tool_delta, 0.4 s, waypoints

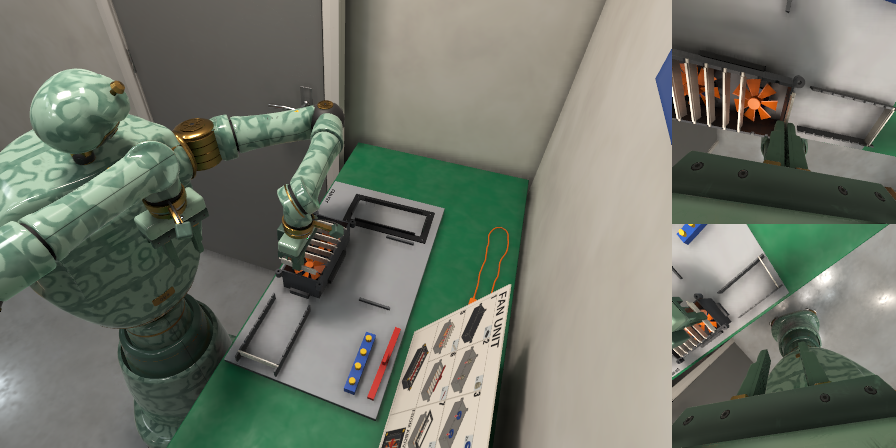R -289 625 547, 1 100 0, -68 1 -73, 40. L -95 795 660, -7 100 2, -37 -1 -93, 2. Camera 918, 0 71 71, 100 1 0

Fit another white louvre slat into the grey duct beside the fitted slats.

R500500500499500500500 L502455510501498500498
